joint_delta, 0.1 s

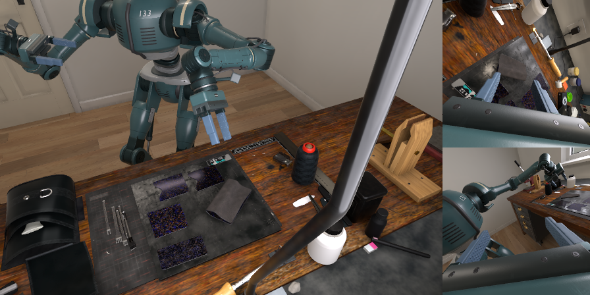R joints 47 32 -19 102 -53 89 -41, 393 -88 259, -34 93 -17, 94 33 -10, 110. L joints 70 69 -55 96 -133 91 108, 533 512 164, 44 47 -76, 89 -12 44, 62. Torso joints 346. Camera 1104 742 649, -71 -28 -64, -36 93 -2

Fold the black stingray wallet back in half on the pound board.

done
